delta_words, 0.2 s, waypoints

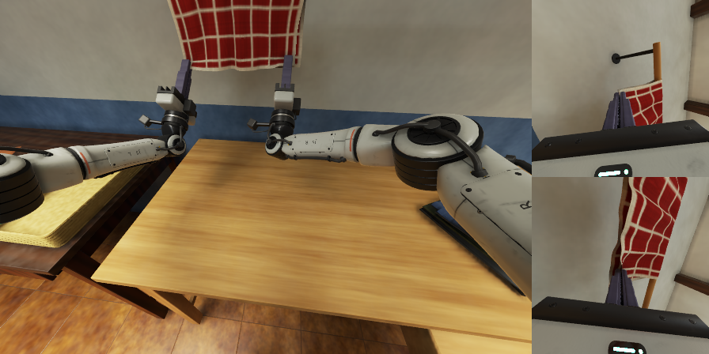R 65 96 605, 11 -62 78, -8 -78 -62, 2. L -242 111 634, 10 -62 78, -8 -79 -61, 2. Base. Head 0 42. Camera 1289, 0 67 74, 100 0 0

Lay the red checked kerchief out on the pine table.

R down 2 away 2 tipaway 0 close 2 L right 1 down 2 away 2 tipaway 0 close 2 B500500500
